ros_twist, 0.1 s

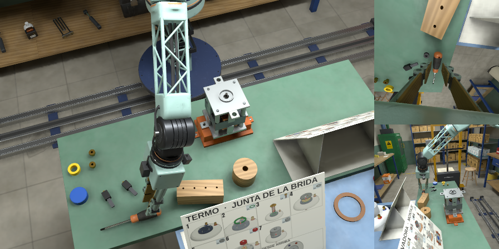R 1040 -381 80, 11 -32 -94, 99 1 11, 38. Base. Camera 1534 -377 1286, -52 14 -85, 30 95 -3

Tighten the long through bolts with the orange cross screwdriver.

twist: {linear: {x: 0.006, y: -0.019, z: -0.052}, angular: {x: -0.01, y: -0.03, z: -0.05}}
gripper: {position: 0.043}
cmd_vel: {linear: {x: 0.000, y: 0.000}, angular: {z: 0.00}}
